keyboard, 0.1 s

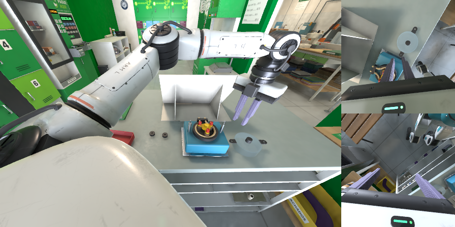R 466 185 -114, 0 100 0, -67 0 74, 128. L 280 306 341, 1 100 1, 56 0 -83, 26. Base. Head 48 39. Camera 1323, 0 63 78, 100 0 0

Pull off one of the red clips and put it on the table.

L> a21 r3 w5
